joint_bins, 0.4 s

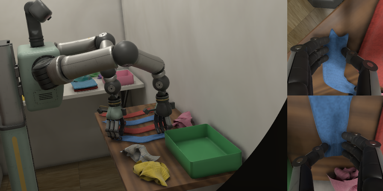R joints 108 38 -124 98 -66 10 51, 547 -251 18, 0 0 -100, -11 99 0, 28, tips 0 -23 145, 23 22 146, 0 22 146, -23 22 146. L joints 101 -19 -105 93 -71 9 66, 342 -175 18, 0 0 -100, 72 70 0, 26, tips 0 22 144, 23 -20 146, 0 -21 146, -23 -21 146. Torso joints 649. Base. Camera -3 -1859 686, 27 92 -27, 95 -30 -9

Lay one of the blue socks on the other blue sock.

128 128 128 129 128 128 128 0 128 143 121 128 117 125 128 118 125 128 117 125 128 128 128 129 128 127 128 0 128 116 123 128 136 125 128 136 125 128 136 125 128 128 128 128
